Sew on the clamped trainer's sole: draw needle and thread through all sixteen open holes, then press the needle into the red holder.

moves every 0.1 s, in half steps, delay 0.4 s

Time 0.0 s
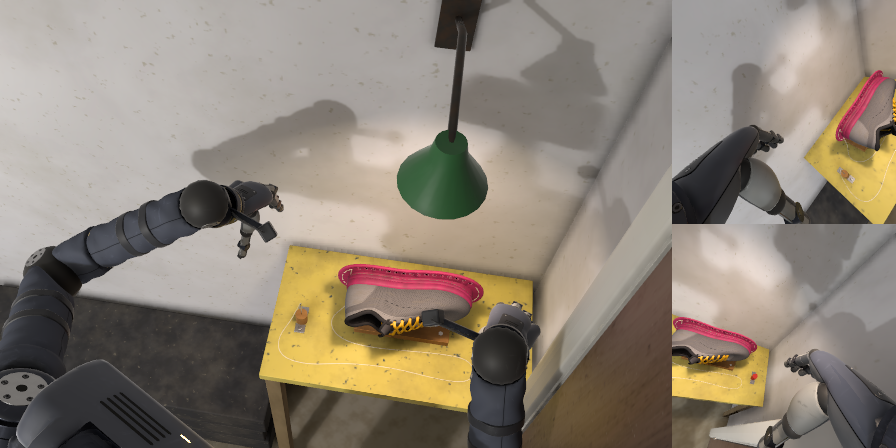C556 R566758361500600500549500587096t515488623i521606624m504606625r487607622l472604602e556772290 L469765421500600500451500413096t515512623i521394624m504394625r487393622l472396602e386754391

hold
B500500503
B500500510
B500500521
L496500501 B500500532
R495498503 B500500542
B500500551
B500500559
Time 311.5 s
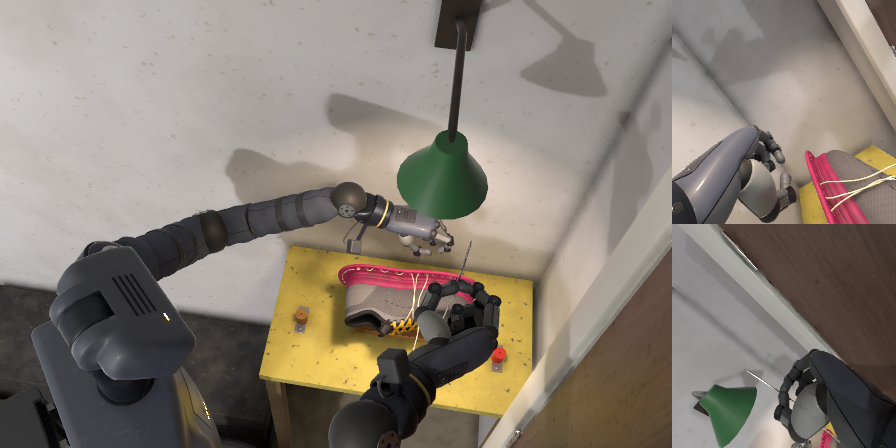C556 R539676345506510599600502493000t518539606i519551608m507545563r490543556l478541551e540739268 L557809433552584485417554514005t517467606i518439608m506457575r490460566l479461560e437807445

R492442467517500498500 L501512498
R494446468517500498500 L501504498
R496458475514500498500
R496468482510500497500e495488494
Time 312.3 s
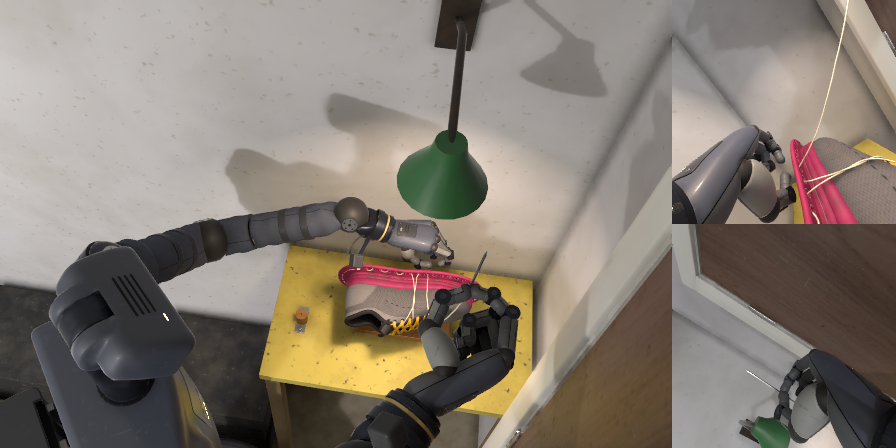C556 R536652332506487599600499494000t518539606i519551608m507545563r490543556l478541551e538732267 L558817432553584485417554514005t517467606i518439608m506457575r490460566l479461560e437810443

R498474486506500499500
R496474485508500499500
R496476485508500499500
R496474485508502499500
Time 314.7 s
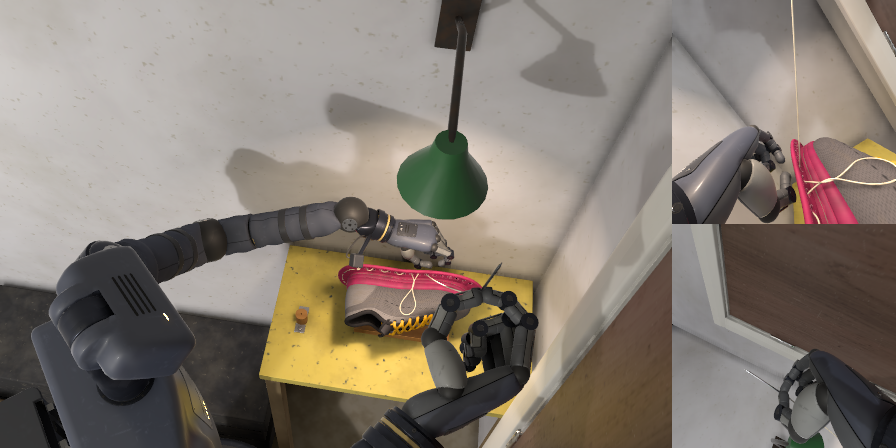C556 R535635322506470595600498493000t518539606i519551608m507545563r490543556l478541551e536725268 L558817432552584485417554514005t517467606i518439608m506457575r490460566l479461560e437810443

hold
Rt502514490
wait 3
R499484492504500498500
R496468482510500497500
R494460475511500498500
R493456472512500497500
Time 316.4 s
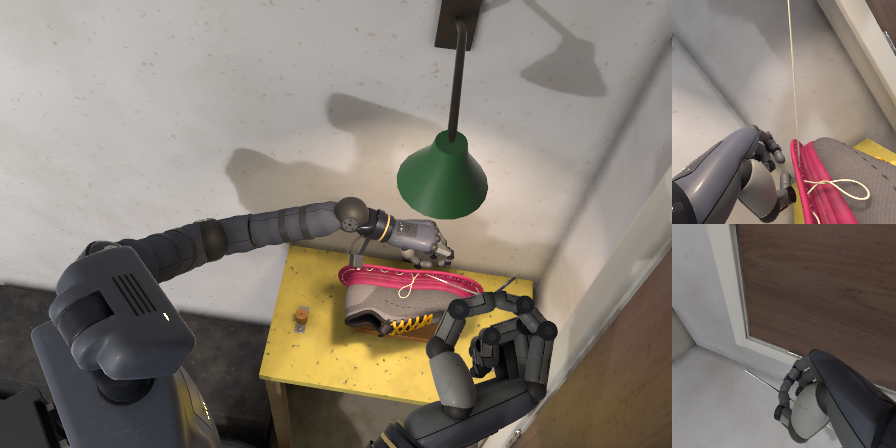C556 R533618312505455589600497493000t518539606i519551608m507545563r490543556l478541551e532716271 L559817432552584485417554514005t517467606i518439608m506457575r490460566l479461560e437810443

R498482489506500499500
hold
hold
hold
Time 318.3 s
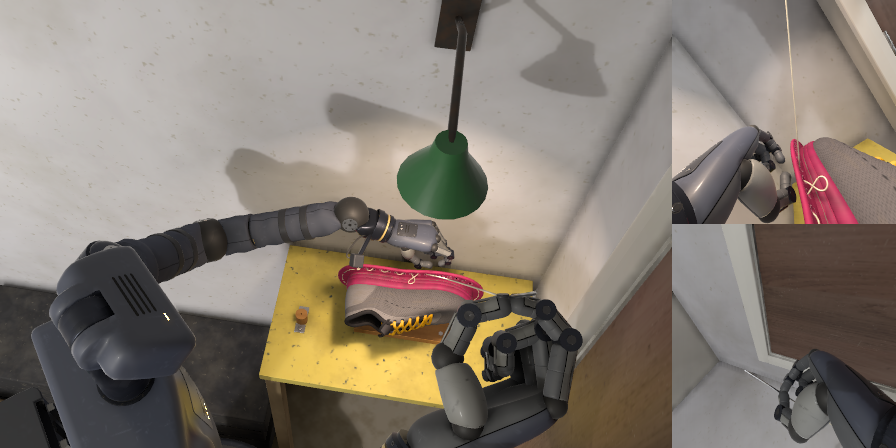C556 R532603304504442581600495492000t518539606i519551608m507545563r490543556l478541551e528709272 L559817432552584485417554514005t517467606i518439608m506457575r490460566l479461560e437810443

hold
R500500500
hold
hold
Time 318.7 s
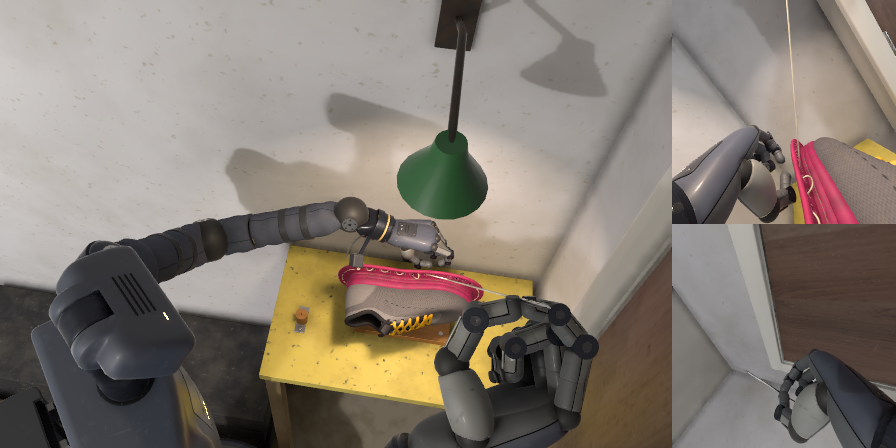C556 R531595300502435576599494492000t518539606i519551608m507545563r490543556l478541551e526706274 L558817432553584485417554514005t517467606i518439608m506457575r490460566l479461560e437810443

hold
hold
hold
hold
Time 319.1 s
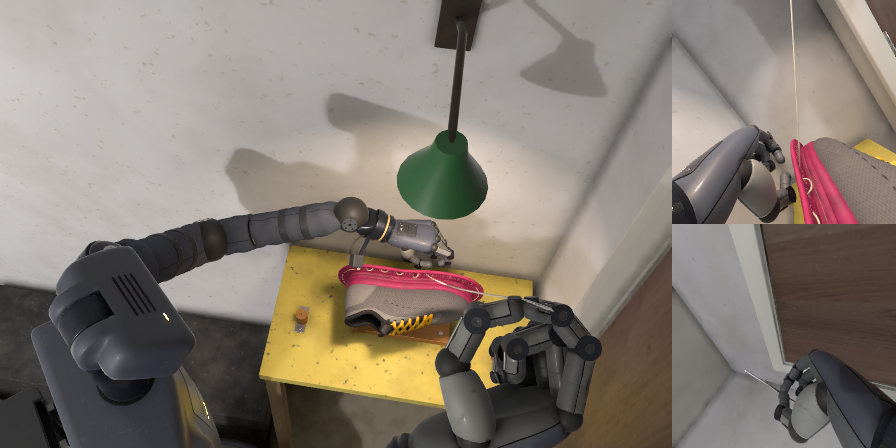C556 R531595299502434575599494492000t518539606i519551608m507545563r490543556l478541551e526706274 L558817432552584485417554514005t517467606i518439608m506457575r490460566l479461560e437810443

R499490494503500500500
R497484490506500499500
R498488493506500499500
hold
R500498500
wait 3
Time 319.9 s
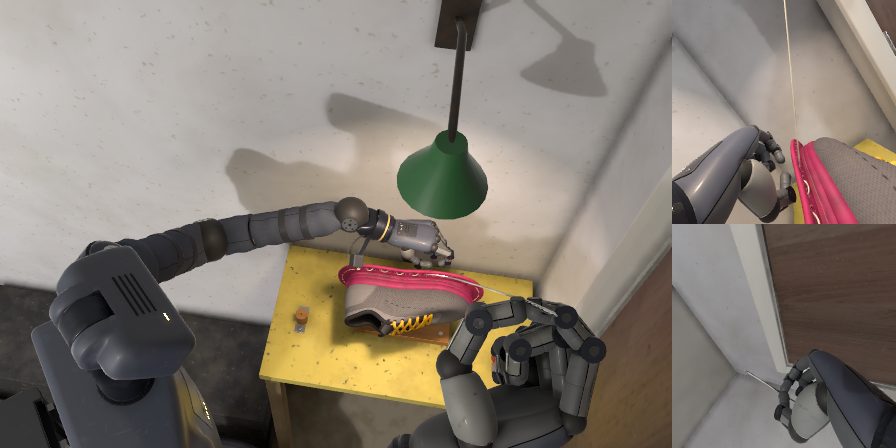C556 R531593298502432573599494492000t518539606i519551608m507545563r490543556l478541551e525705274 L558817432553584485417554514005t517467606i518439608m506457575r490460566l479461560e437810443

hold
hold
hold
hold
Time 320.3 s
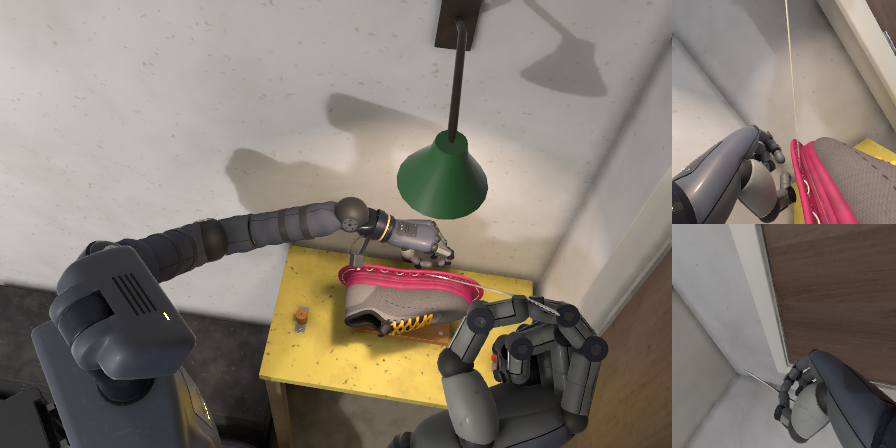C556 R531593298502432573599494492000t518539606i519551608m507545563r490543556l478541551e525705274 L559817432552584485417554514005t517467606i518439608m506457575r490460566l479461560e437810443

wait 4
R500516507494500501500
R502534517489500502500
R506554529482500504500e518530486
R507572540478500503500e522538484
R509582547474500505500e524544485
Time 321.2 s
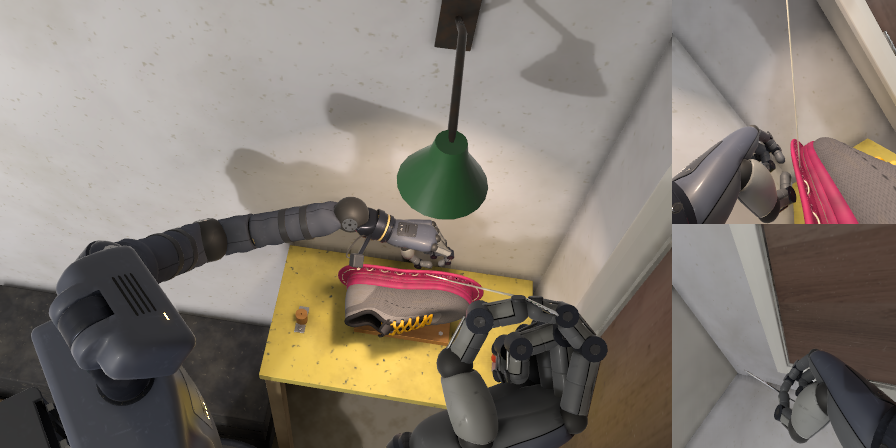C556 R531594299502433574599494492000t518539606i519551608m507545563r490543556l478541551e526705274 L558817432553584485417554514005t517467606i518439608m506457575r490460566l479461560e437810443

R510586550471500506500
R507588550472500504500
R507588550472500504500
R509588552472500504500
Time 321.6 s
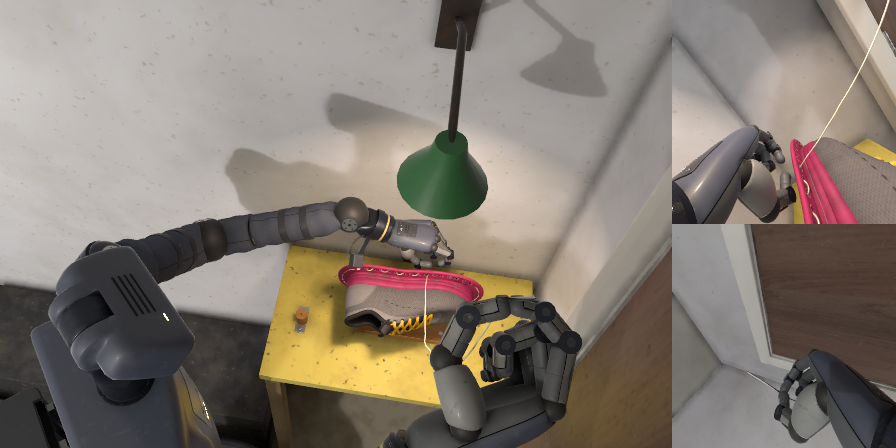C556 R532609307504445584600496492000t518539606i519551608m507545563r490543556l478541551e530713271 L558817432552584485417554514005t517467606i518439608m506457575r490460566l479461560e437810443

R509588552472500504500
R507588553472498504500e511538488
R509588552474498505500
R507588550474500505500
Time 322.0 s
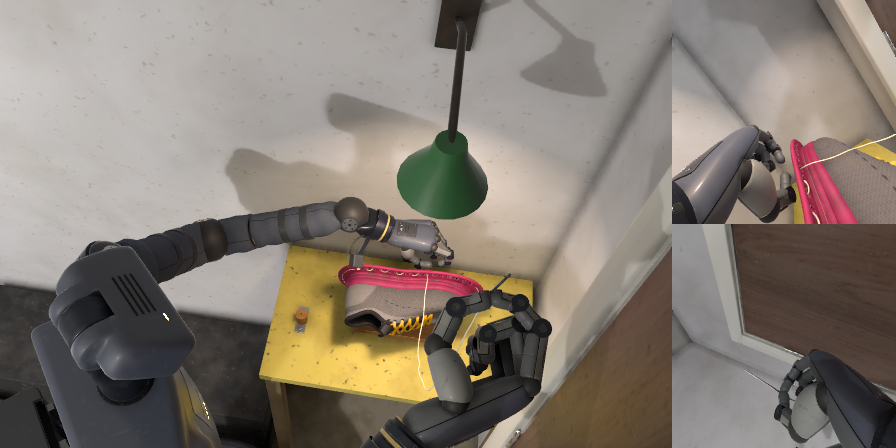C556 R534629319506464593600497493000t518539606i519551608m507545563r490543556l478541551e535723269 L558817432552584485417554514005t517467606i518439608m506457575r490460566l479461560e437810443

R507588550472500504500
R509588552472500504500
R509588554474500505500
R509588554474500505500
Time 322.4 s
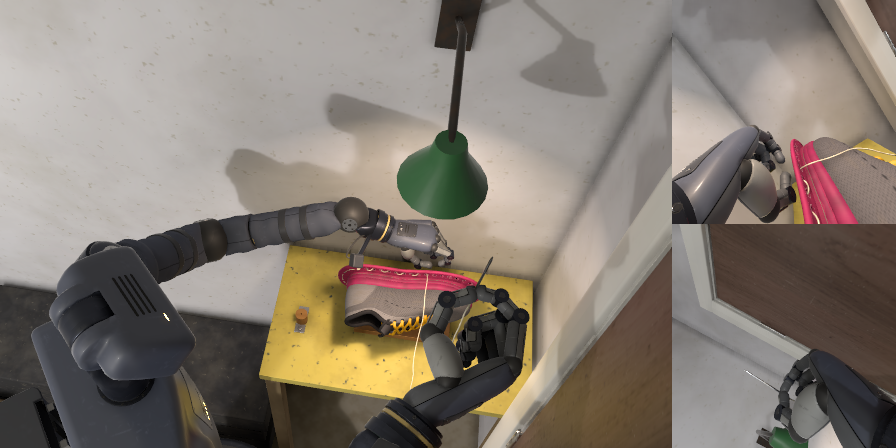C556 R536649330506483598600499493000t518539606i519551608m507545563r490543556l478541551e537731267 L558817432552584485417554514005t517467606i518439608m506457575r490460566l479461560e437810443

R507588553474500505500
R507588553472500504500e505518504
R507588553472500504500e505518504
R509588552474498505500
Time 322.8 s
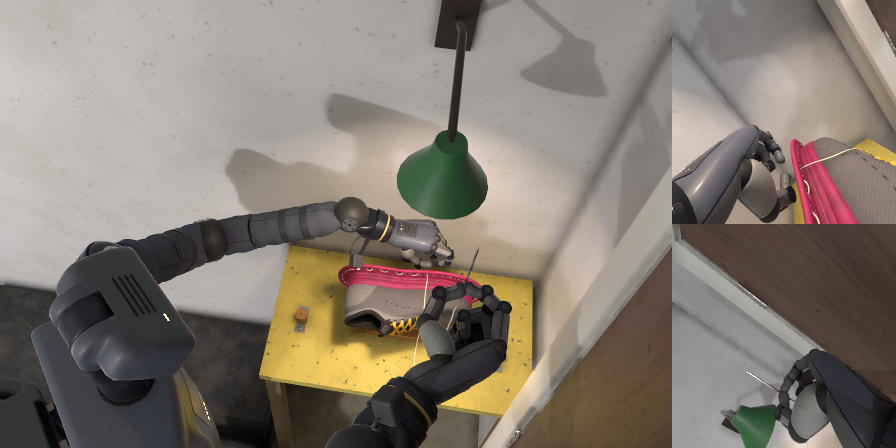C556 R538670342507503600600502493000t518539606i519551608m507545563r490543556l478541551e539738268 L558817432552584485417554514005t517467606i518439608m506457575r490460566l479461560e437810443

R507588553474498505500
R509588554474500505500
R509588554474500505500
R509588554475500504500
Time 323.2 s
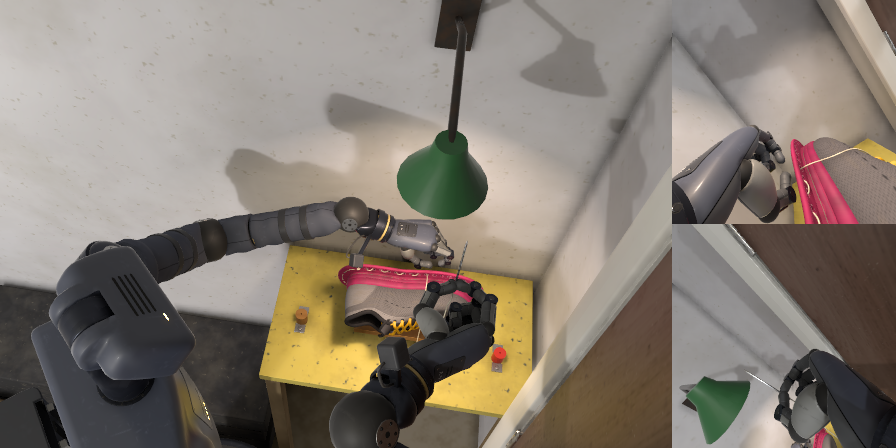C556 R540690353506523597600503493000t518539606i519551608m507545563r490543556l478541551e541743269 L558817432552584485417554514005t517467606i518439608m506457575r490460566l479461560e437810443

R509588554474500505500
R509588554474500505500
R509588554474500505500e506512535
R509588554473500502500e506514535
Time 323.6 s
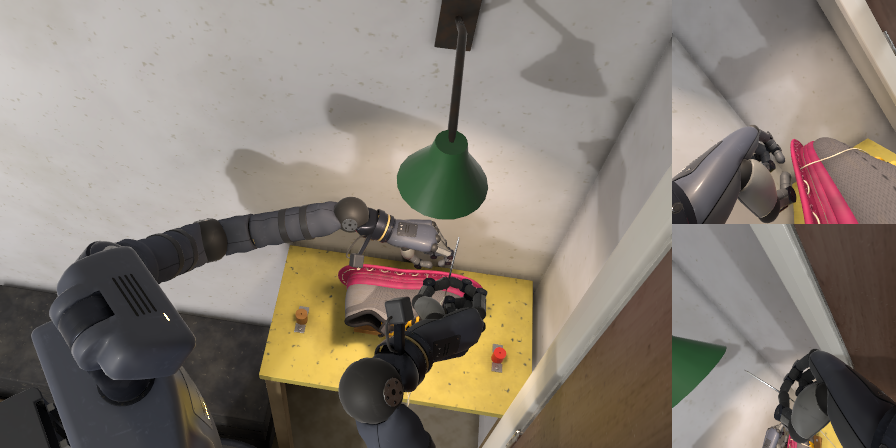C556 R542713366505544590600505492000t518539606i519551608m507545563r490543556l478541551e543747275 L558817432552584485417554514005t517467606i518439608m506457575r490460566l479461560e437810443

R509590554473500502500e504512541
R509592552474500505500
R508592549474502505500
R510594543472500504500
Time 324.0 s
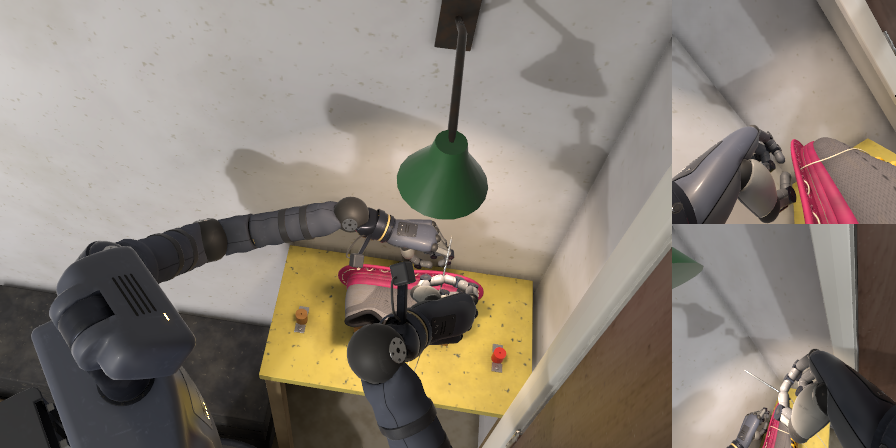C556 R544730377503559581599507491000t518539606i519551608m507545563r490543556l478541551e544750283 L559817432553584485417554514005t517467606i518439608m506457575r490460566l479461560e437810443

R511596538472500504500
R512598531471500506500
R511600526471500506500e498520529
R512602521472500504500
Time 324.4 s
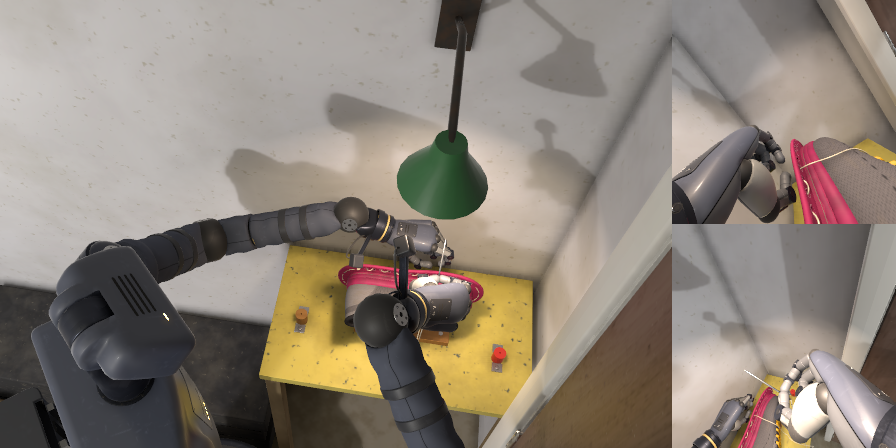C556 R546751387501574567599508489000t518539606i519551608m507545563r490543556l478541551e545755292 L558817432552584485417554514005t517467606i518439608m506457575r490460566l479461560e437810443

R512602521472500504500
R512602521471500506500
R512602524471500506500
R511600528472502504500e488522549
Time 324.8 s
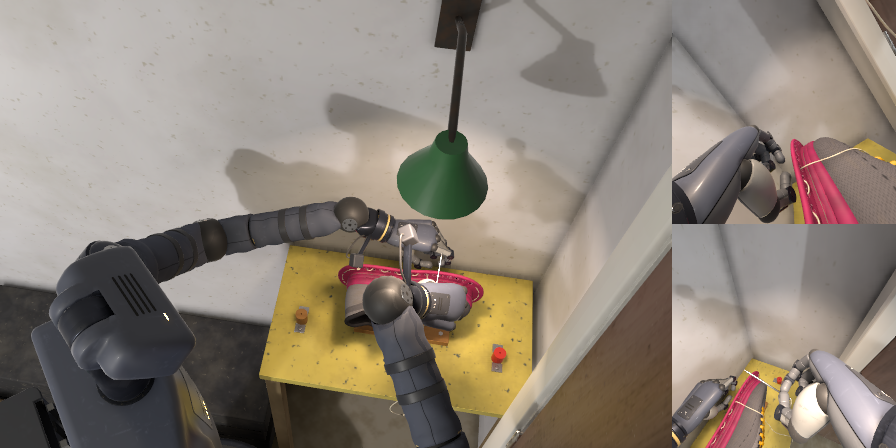C556 R548774392498587549599509488000t518539606i519551608m507545563r490543556l478541551e544760299 L558817432552584485417554514005t517467606i518439608m506457575r490460566l479461560e437810443

R510598533473500502500e485518556
R509592534475500504500e482518557
R506580535479500504500
R506558529486500502500
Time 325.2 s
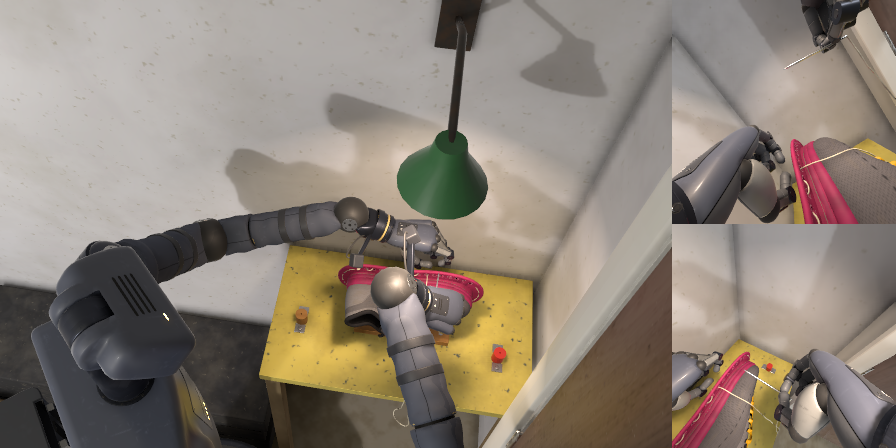C556 R551797397494596529598510485000t518539606i519551608m507545563r490543556l478541551e542766309 L559817432552584485417554514005t517467606i518439608m506457575r490460566l479461560e437810443

R503538520490500500500
R501518508
R500506503
hold
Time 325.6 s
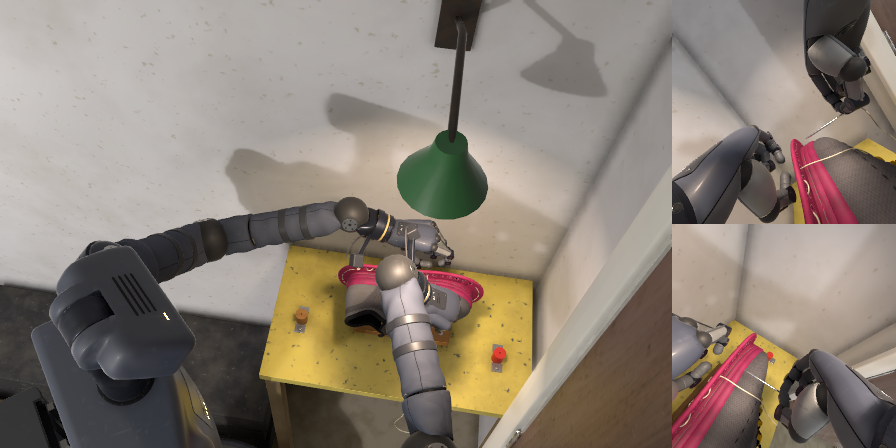C556 R553814404492599513598511484000t518539606i519551608m507545563r490543556l478541551e538770320 L558817432552584485417554514005t517467606i518439608m506457575r490460566l479461560e437810443

hold
hold
hold
hold
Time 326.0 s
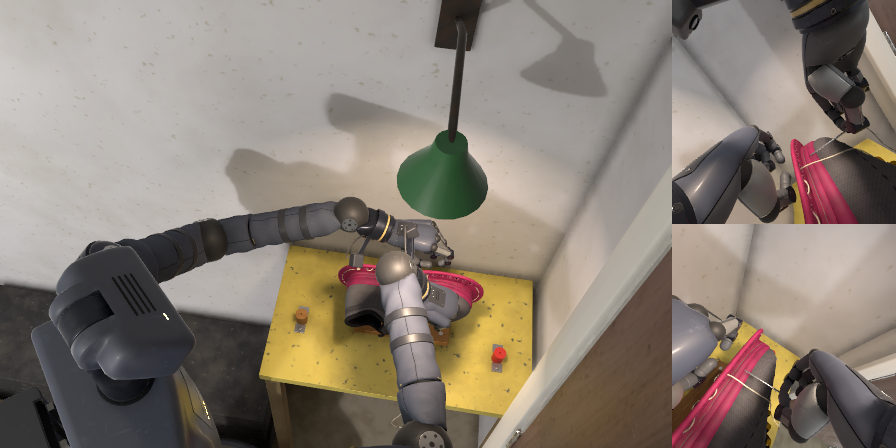C556 R553817405492599511598510483000t518539606i519551608m507545563r490543556l478541551e537771323 L558817432553584485417554514005t517467606i518439608m506457575r490460566l479461560e437810443

hold
hold
hold
hold
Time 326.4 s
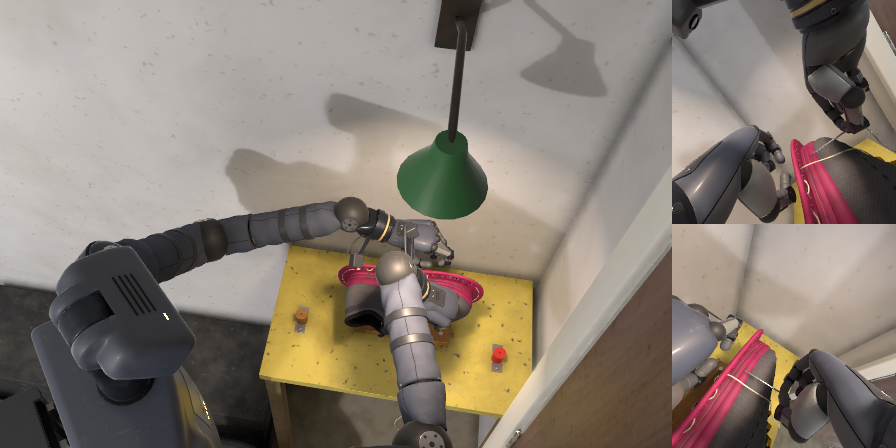C556 R553817405492599511598510483000t518539606i519551608m507545563r490543556l478541551e537771323 L558817432552584485417554514005t517467606i518439608m506457575r490460566l479461560e437810443

hold
hold
hold
hold
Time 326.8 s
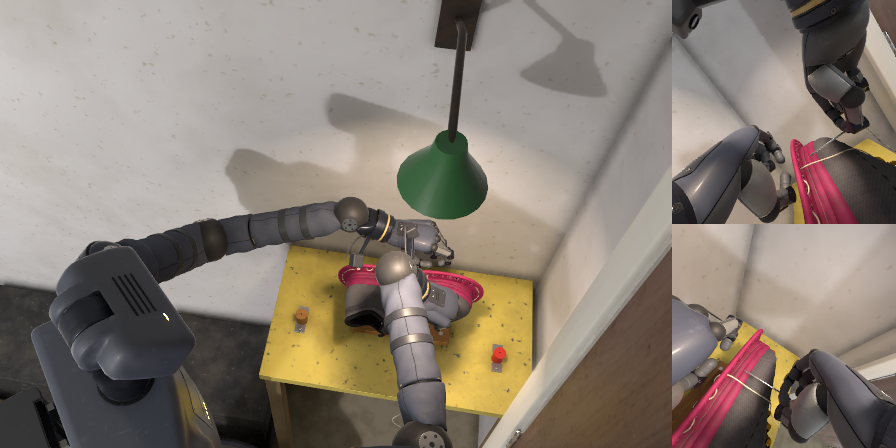C556 R553817405492599511598510483000t518539606i519551608m507545563r490543556l478541551e537771323 L558817432552584485417554514005t517467606i518439608m506457575r490460566l479461560e437810443

hold
hold
hold
hold
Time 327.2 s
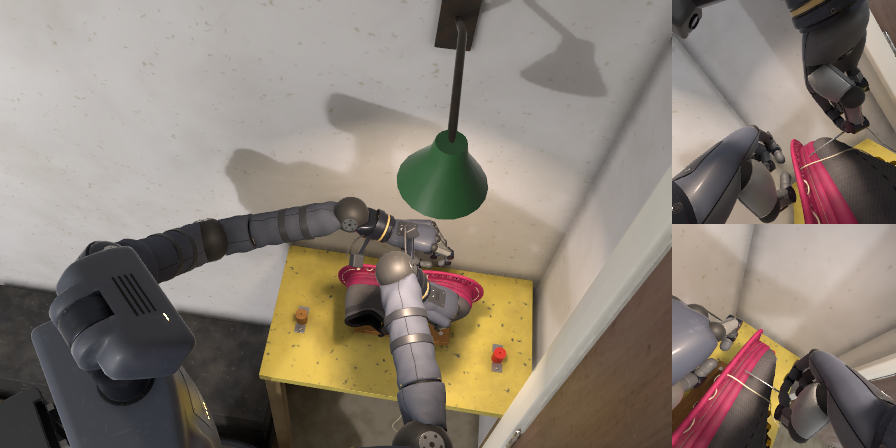C556 R553817405492599511598510483000t518539606i519551608m507545563r490543556l478541551e537771323 L558817432552584485417554514005t517467606i518439608m506457575r490460566l479461560e437810443

hold
hold
R500498503503498500500
R501498506506496499500
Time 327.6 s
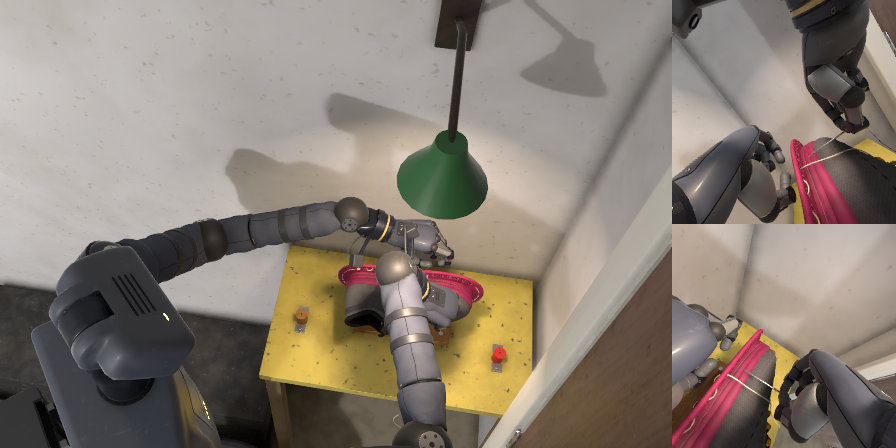C556 R553817405492599511598510483000t518539606i519551608m507545563r490543556l478541551e537771323 L558817432552584485417554514005t517467606i518439608m506457575r490460566l479461560e437810443

R502498507507496500500
R501498508507496500500
R503498510
R502500511
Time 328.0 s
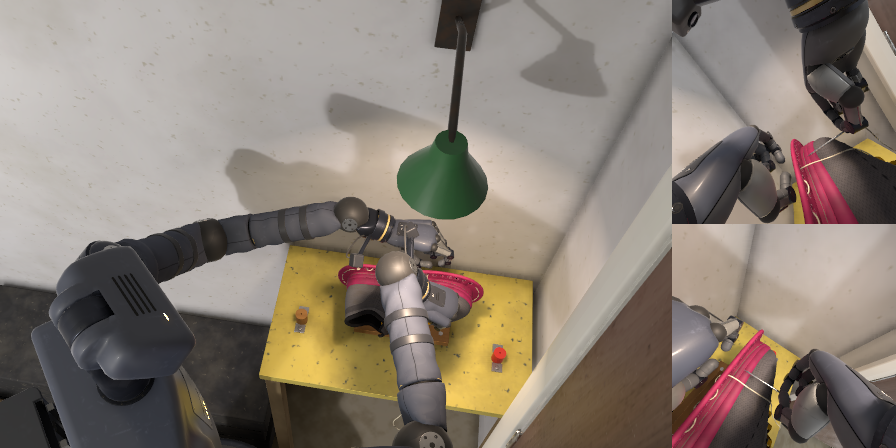C556 R553817406492599513598510485000t518539606i519551608m507545563r490543556l478541551e537771322 L558817432552584485417554514005t517467606i518439608m506457575r490460566l479461560e437810443

R502500514
R501500516
R503500520
R505500526501500498500
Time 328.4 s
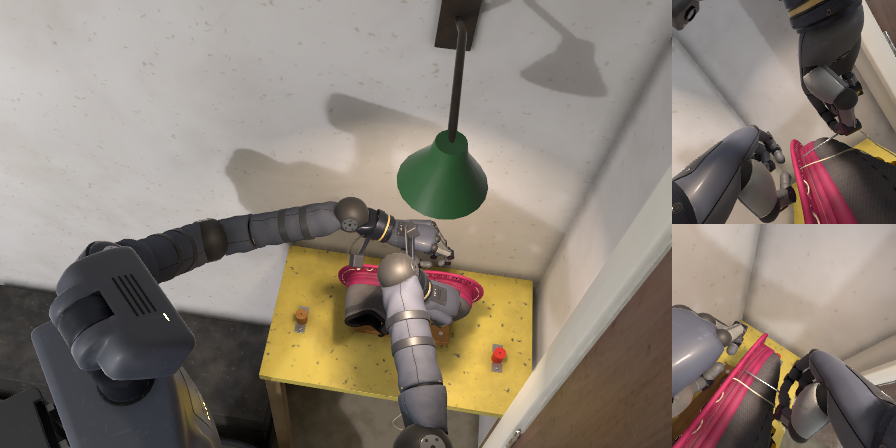C556 R553817408491598516599511487000t518539606i519551608m507545563r490543556l478541551e537771322 L558817432552584485417554514005t517467606i518439608m506457575r490460566l479461560e437810443

R505498534
R505498536
R506500532
R504500521
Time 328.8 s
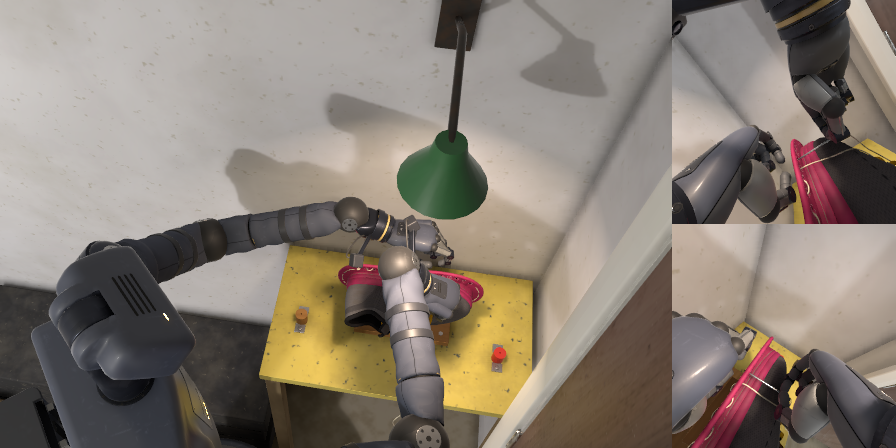C556 R554817412492598516599511487000t518539606i519551608m507545563r490543556l478541551e535771327 L558817432552584485417554514005t517467606i518439608m506457575r490460566l479461560e437810443

R501500508
hold
R500500500
hold
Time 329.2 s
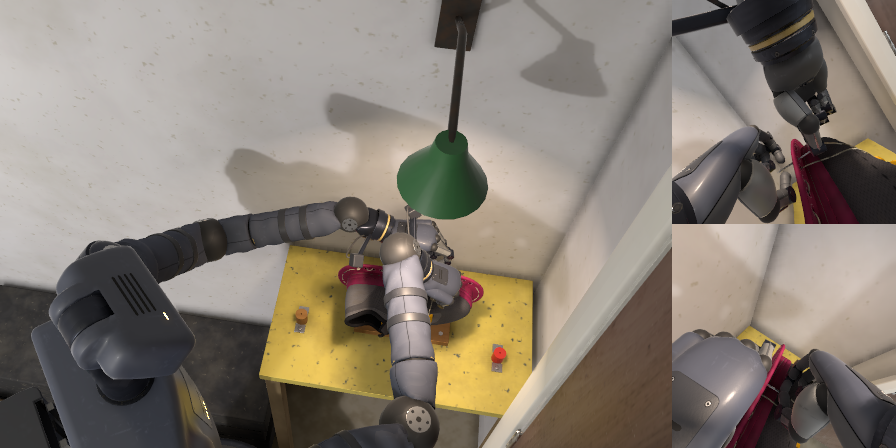C556 R555817419492598516599510487000t518539606i519551608m507545563r490543556l478541551e532770333 L558817432552584485417554514005t517467606i518439608m506457575r490460566l479461560e437810443

hold
hold
hold
hold
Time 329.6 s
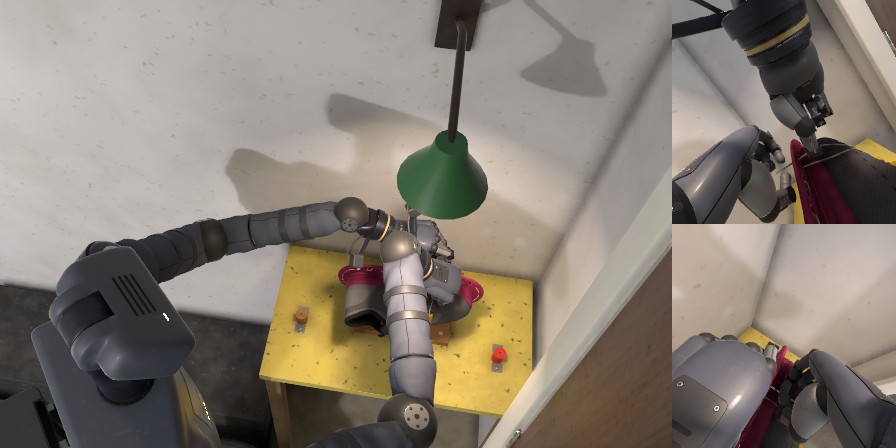C556 R555817419492598516599510487000t518539606i519551608m507545563r490543556l478541551e532770333 L558817432552584485417554514005t517467606i518439608m506457575r490460566l479461560e437810443

hold
hold
hold
hold
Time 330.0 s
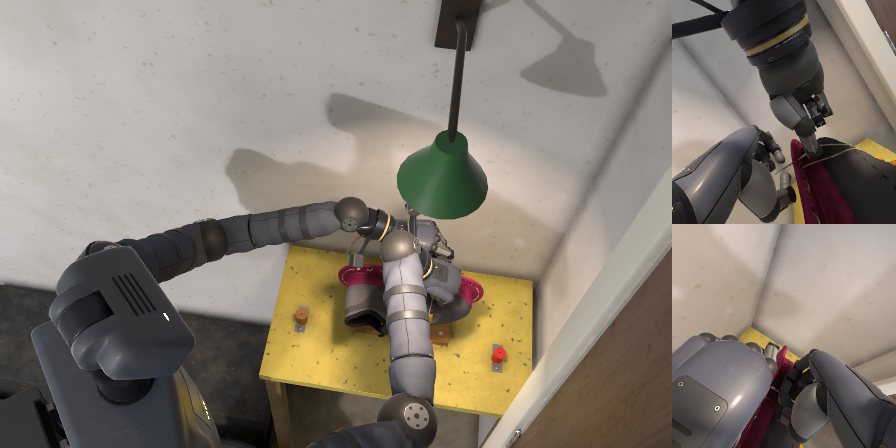C556 R555817419492598517599510487000t518539606i519551608m507545563r490543556l478541551e532770333 L558817432552584485417554514005t517467606i518439608m506457575r490460566l479461560e437810443

hold
L500498500t500498500i500501500
Lt500495500i500505500
hold
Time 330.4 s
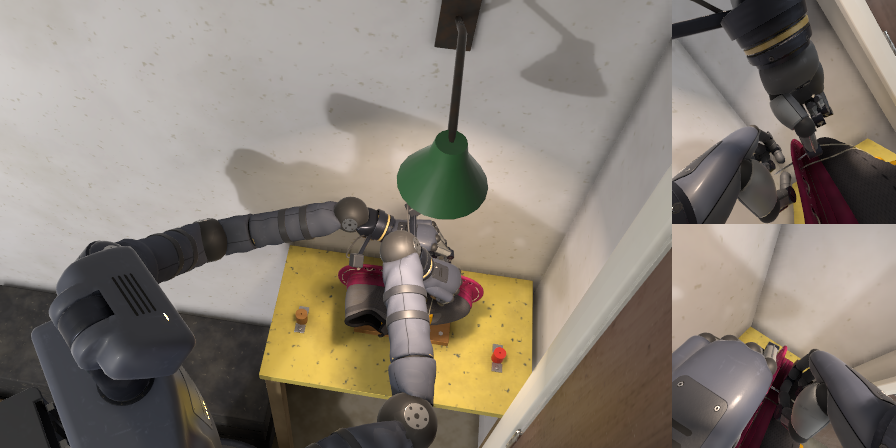C556 R555817419492598516599510487000t518539606i519551608m507545563r490543556l478541551e532770333 L558817432552584485417554514004t517467606i518439608m506457575r490460566l479461560e437810443

Li501505500
Li501505500
Lt500499500i501505500
Lt500498500i500504500
Lt500497500
Lt500496500i500501500
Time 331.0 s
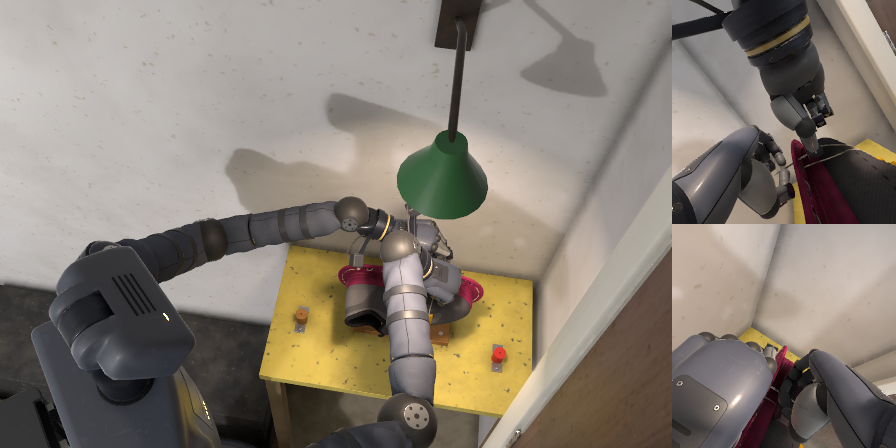C556 R555817419492598516599510487000t518539606i519551608m507545563r490543556l478541551e532770333 L559817432552584485417554514000t518463606i519444608m506457574r490460566l479461560e437810443

Lt500499499i500502499r500500499l500500499
Lt501498497i501505497m500500498r500500498l500500498
L501500498m500500497r500500497l501500497
Lt500497498m500500497r500500497
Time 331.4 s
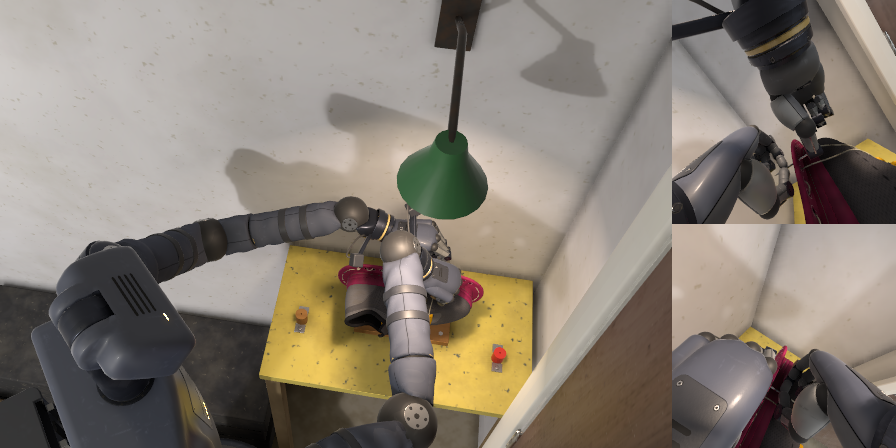C556 R555817419492598516599510487000t518539606i519551608m507545563r490543556l478541551e532770333 L558817432553584485417554514000t517461607i519447608m506457574r490460566l479461560e437810443

Lt500496499m500500497r500500497l501499497
Lt500495498m500500497r500500497
Rt501511492i501492496 Lm500500497r500500497l500500498
Rt500504497i500497499 Li501505497m500500497r500499498l500499498
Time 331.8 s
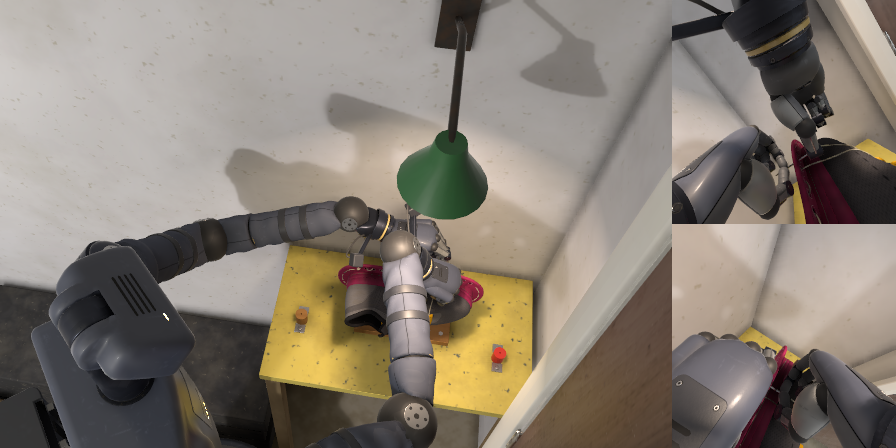C556 R555817419492598516599510487000t518539606i519551608m507545563r490543556l478541551e532770333 L559816432553584485417554514000t518461606i519449608m506457572r490460564l479461558e437810443

Rt499499500i498500500 Lt501497499i501504498l500499499
Rt499498500i496502499 Lm500499500r500499500l500500501
Rt500496500i499503500 Lm500500501
Rt500495500i499505500 Lm500500502r500500501
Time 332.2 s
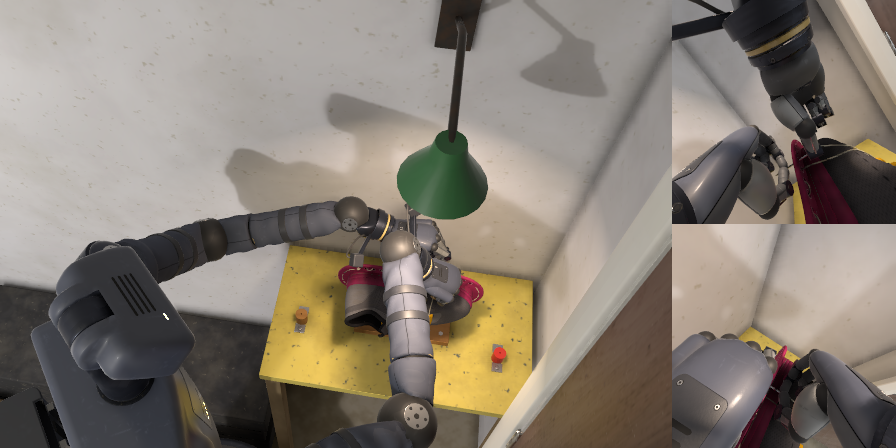C556 R555817419492598516599510487000t519539606i523551609m507545563r490543556l478541551e532770333 L558816432553584485417554514000t517461606i519449608m506457568r490460560l479460554e437810443

Rt500494501i499509500m500501503r500500503l500499503
Rt500497500i499507499m500499506r500500504
Rm499500506r500499504l501497504
Rm499500506r500496504l501499505
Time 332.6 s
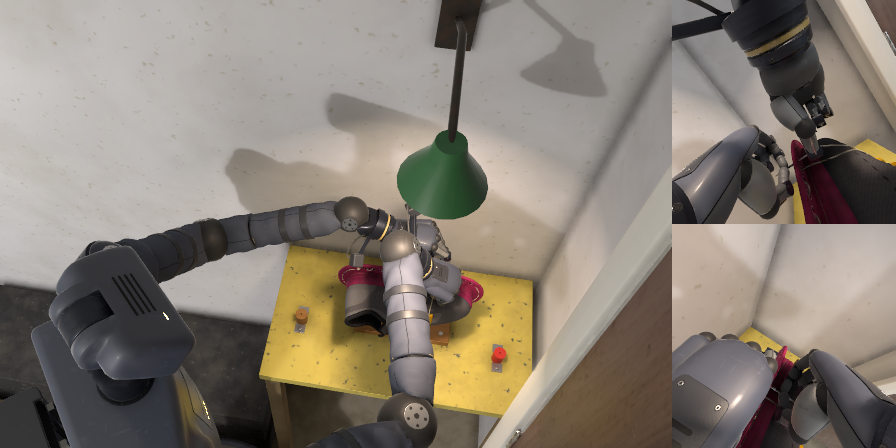C556 R555817419492598516599510487000t517536606i519553609m507545563r490543556l478541551e532770333 L559816432552584485417554514000t518461606i520449608m506456568r490459560l478460555e437810443

Rm500500502r500497504
Rm500500502r500499504
Rm500500502r500501503l500500502 L500500503
Rr500500502 L502500514
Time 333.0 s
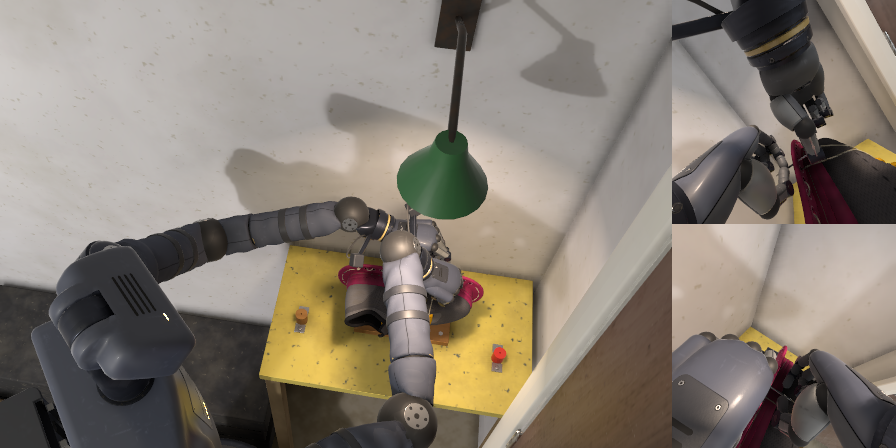C556 R555817419492598516599510487006t517532606i518561608m506545569r490542561l479539555e532770333 L559817432552584485417554514000t518461606i520449608m506456569r490459561l478460555e437810443

Rm500500502r500500501 L504500528
L506498539
L508498546
R507494498494502501500m500499501 L512498544
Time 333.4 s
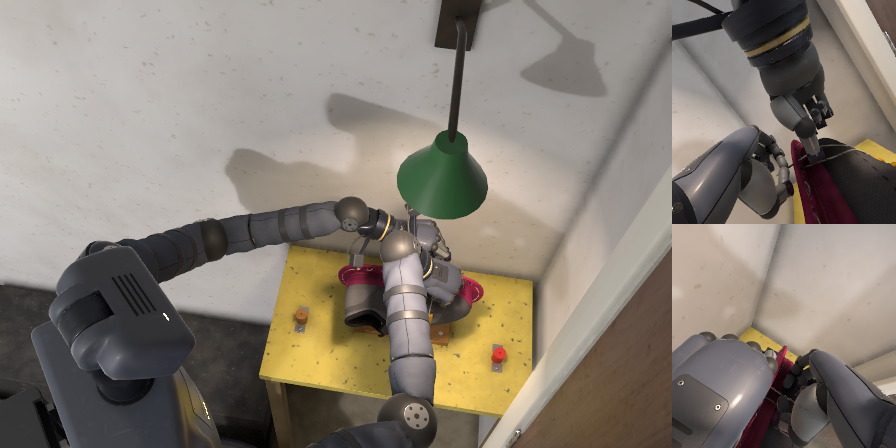C556 R555817419492598517599510487006t517533606i518562608m506544572r490540565l479539559e532770333 L559817432552584485417554514000t518461606i520449608m506456569r490459561l478460555e437809443

R515488496492506501500 L512500537
R517496498493506502500 L518498523
R512510497494502501500 L521496508
R508512496 L517496500t500495498i500505497
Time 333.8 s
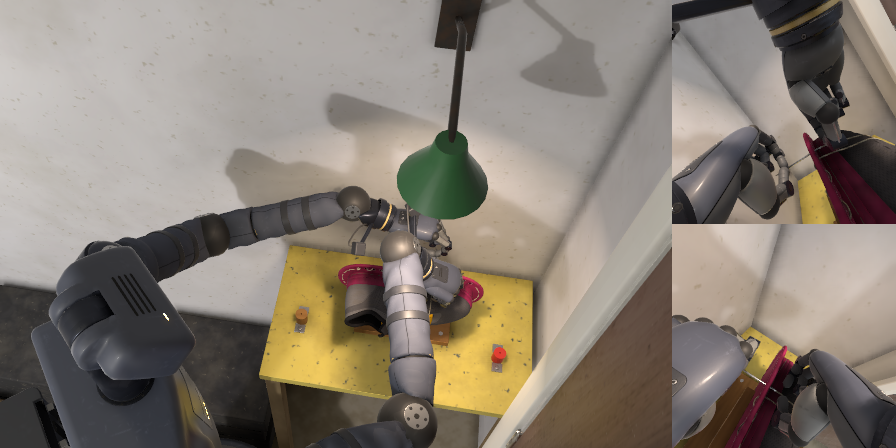C556 R556817419492598516599510487006t517532606i518562608m506544573r490540566l479539560e532770334 L560816441552584485417554514000t518461606i520449608m506456569r490459561l478460555e439806445

R504506498500500500500
Lt501494497i502506496m500500499r500499499l500499499
hold
L499500502t501493496i501508495m500500498r500499498
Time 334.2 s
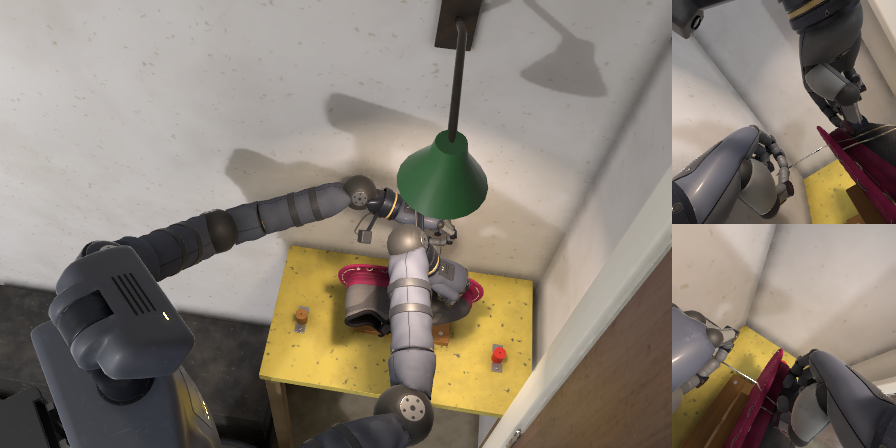C556 R559817418491599511598510484005t517532606i518562608m506543574r490540566l479539560e530769336 L564816445552584485417554514000t518461606i520449608m506456569r490459561l478460555e443804445

hold
Lt501491495i499508494m500499498l501500499
hold
Lt502490494i500510493m500499498r499500498l500500498
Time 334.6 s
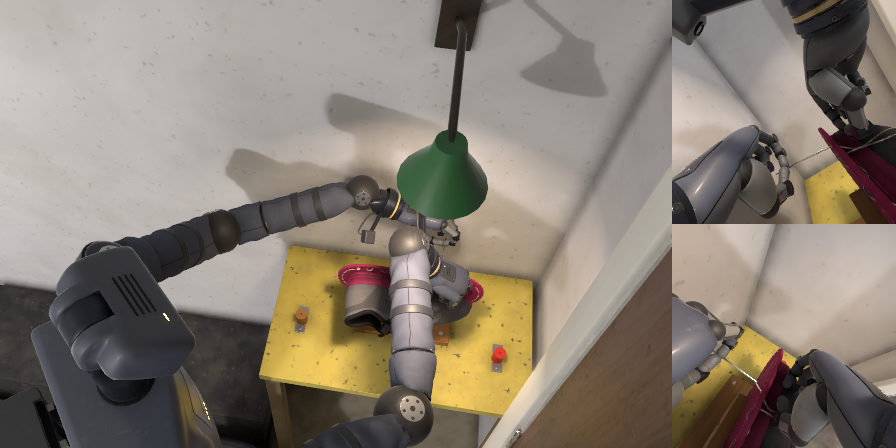C556 R559817418491599511598510483005t517532606i518562608m506543574r490540566l479539560e530769336 L564816445552584485417554514000t518461606i523449608m506456568r490458560l478459554e443804445

hold
Lt502489493i503511492m500500498r500499498l500499498
hold
hold
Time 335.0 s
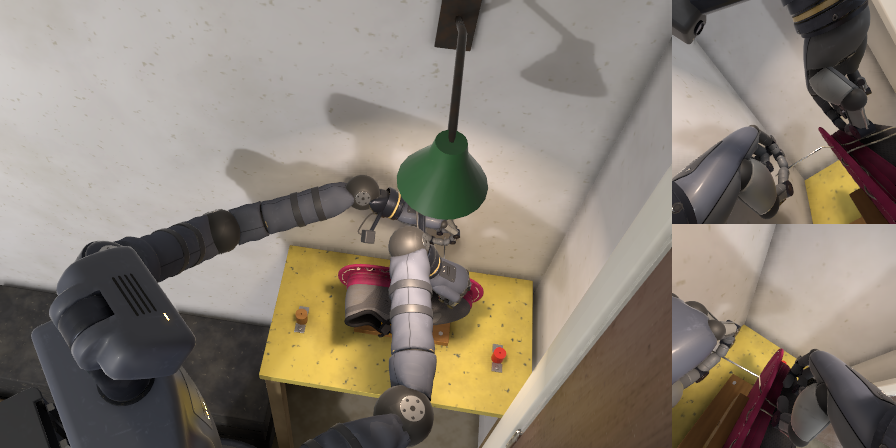C556 R559817418491599511598510483005t517532606i518562608m506543574r490540566l479539560e530769336 L564816445552584485417554514000t517461606i519449608m507455566r490458559l479459554e443804444

hold
hold
hold
hold
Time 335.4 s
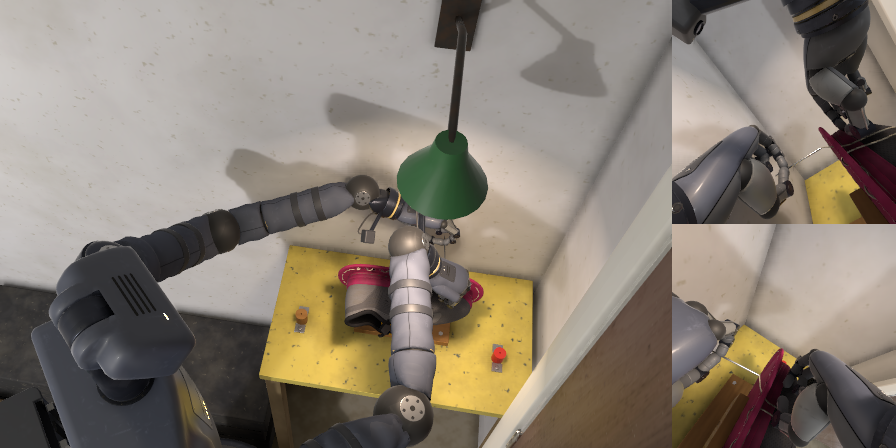C556 R559817418491599511598510484005t517532606i518562608m506543574r490540566l479539560e530769336 L564816445552584485417554514000t517461606i519449608m507455564r490457557l478458551e443804444

hold
hold
hold
hold
